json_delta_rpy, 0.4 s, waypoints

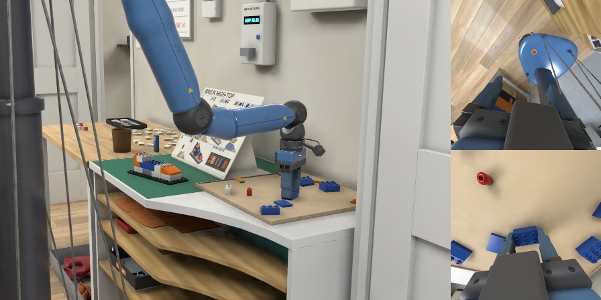R 475 -457 27, 0 1 -100, 100 -8 0, 47. L 134 225 100, -9 -1 -100, 0 -100 1, 94. Base. Camera -1000 -957 451, 88 42 -19, 43 -90 1

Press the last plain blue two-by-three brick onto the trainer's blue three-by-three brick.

{"right": {"position": {"x": 0.1, "y": 0.0, "z": 5.7}, "rotation": {"roll": -0.1, "pitch": 0.0, "yaw": 0.0}, "grip": 0.39}, "left": {"position": {"x": 0.0, "y": 0.1, "z": -0.1}}}
